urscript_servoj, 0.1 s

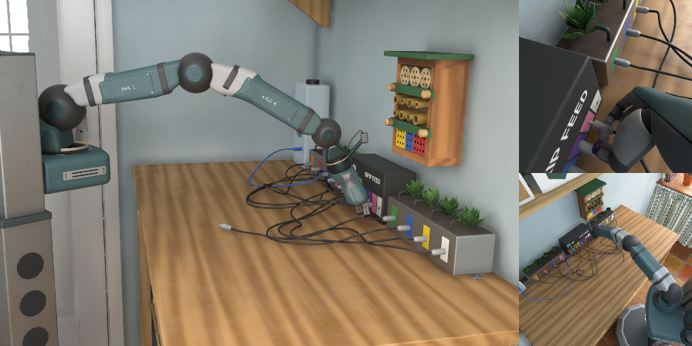R joints 41 69 52 35 97, 657 -486 30, 70 18 -70, -41 -70 -59, 0, tips 19 37 105, 18 57 107, 6 45 63. Torso joints 649. Base. Camera -629 -1430 479, 67 71 -22, 73 -69 2
servoj([0.7242, 1.1966, 0.8992, 0.6182, 1.6961])
rq_move(255)
set_thumb([0.019, 0.037, 0.105])
set_index([0.018, 0.057, 0.107])
set_middle([0.006, 0.045, 0.063])
set_torso([0.649])
set_base([0.000, 0.000, 0.0000])

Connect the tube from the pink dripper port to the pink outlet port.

servoj([0.7183, 1.2246, 0.8317, 0.6561, 1.7002])
set_thumb([0.022, 0.060, 0.088])
set_index([0.024, 0.035, 0.089])
set_base([0.000, 0.000, -0.0002])
